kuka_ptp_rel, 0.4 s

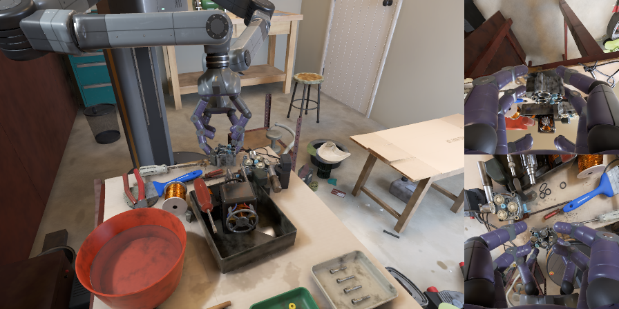R joints 22 72 -30 113 -119 89 6, 516 -356 113, 12 -16 -98, -90 -43 -4, 44, tips 22 -34 169, 22 30 163, -22 29 162, -22 -29 162. L joints 67 3 -96 82 -124 55 116, 478 -301 27, 23 -41 -88, 87 49 0, 50, tips 22 35 176, 22 -34 176, -22 -39 177, -22 45 177. Torso joints 605. Camera 828 -931 470, -37 75 -54, 90 43 -2

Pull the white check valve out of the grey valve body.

R: PTP_REL {A1 0.04, A2 -0.92, A3 -0.83, A4 -0.31, A5 -1.65, A6 0.08, A7 0.30}
R: GRIP(29.2)
R: SET_thumb({thumb_x 0.0, thumb_y 10.5, thumb_z -8.5})
R: SET_index({index_x 0.0, index_y -17.3, index_z -7.0})
R: SET_middle({middle_x 0.0, middle_y -17.5, middle_z -6.7})
R: SET_ring({ring_x 0.0, ring_y 17.3, ring_z -6.6})
